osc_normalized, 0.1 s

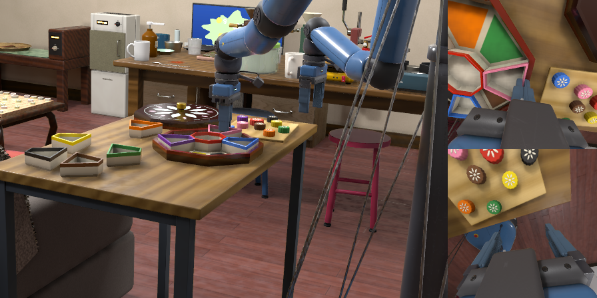R 366 -409 86, 0 0 -100, 0 -100 0, 94. L 519 -166 43, 0 0 -100, 16 -99 0, 3. Base. Camera -384 1455 480, 47 -84 -26, -87 -50 5

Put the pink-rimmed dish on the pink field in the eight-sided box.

[0.000, 0.000, 0.000, 0.000, 0.000, 0.000, -1.00, 0.001, 0.000, 0.015, 0.000, 0.000, 0.000, 0.66, 0.000, 0.000, 0.000]
